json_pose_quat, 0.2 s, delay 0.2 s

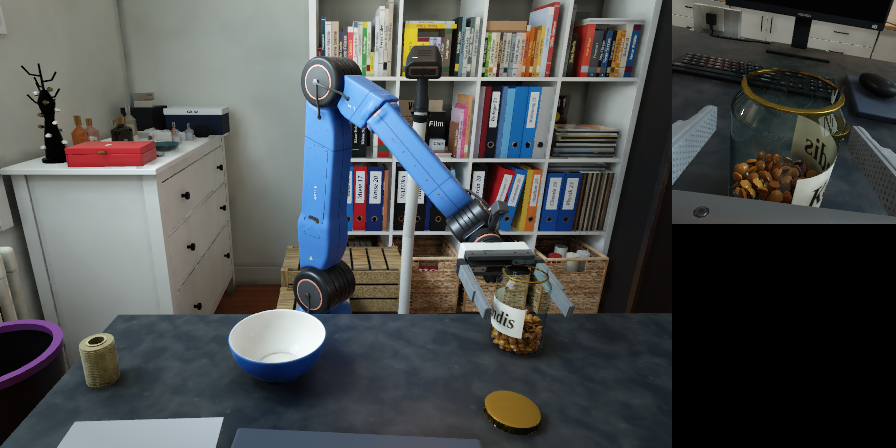R 798 274 82, 98 5 -21, 5 -100 0, 128. Camera 1441 -51 446, -95 1 -32, 1 100 0
{"arm": {"position": [0.798, 0.274, 0.082], "rotation": [0.014, -0.778, -0.019, -0.628], "gripper": 0.128}}

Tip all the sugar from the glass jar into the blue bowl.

{"arm": {"position": [0.799, 0.274, 0.083], "rotation": [0.014, -0.777, -0.019, -0.629]}}
